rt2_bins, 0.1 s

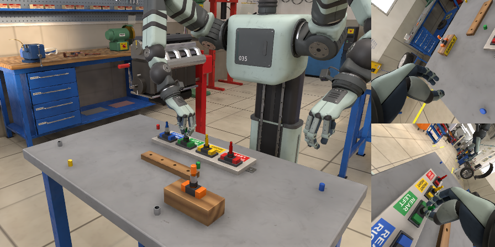R 409 -61 62, -1 0 -100, 7 100 0, 7, tips 12 30 103, 20 50 105, 5 48 105, -8 34 51. L 432 348 153, -1 0 -100, -96 26 1, 22, tips 12 -22 105, 20 -56 105, 5 -56 105, -9 -34 55. Base. Camera 1074 538 411, -70 -63 -34, -67 74 0

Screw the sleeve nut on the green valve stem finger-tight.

0 127 128 128 127 127 91 255 128 128 128 128 128 128 128 128 128 128 128 128 128 128 128 128 128 128 187 128 128 128 128 128 128 128 128 128 128 128 128 128 128 128
